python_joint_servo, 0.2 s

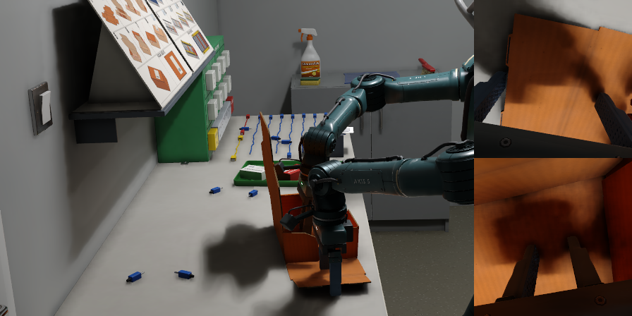R joints 86 11 -100 79 79 -74 60, 518 5 16, 18 3 -98, 19 -98 0, 35. L joints 87 56 -101 100 88 -76 55, 462 275 18, 1 -3 -100, 18 -98 3, 104. Torso joints 377. Base. Camera 454 1658 667, 13 -95 -28, -99 -11 -6
right.servo_j([1.501, 0.191, -1.739, 1.381, 1.379, -1.286, 1.045])
right.gripper.move(0.035)
left.servo_j([1.524, 0.972, -1.754, 1.743, 1.528, -1.331, 0.959])
left.gripper.move(0.104)
torso.move(0.377)
base.move(0.000, 0.000, 0.000)

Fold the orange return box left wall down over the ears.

right.servo_j([1.477, 0.182, -1.754, 1.358, 1.368, -1.265, 1.039])
left.servo_j([1.516, 0.946, -1.751, 1.729, 1.525, -1.327, 0.972])
torso.move(0.376)
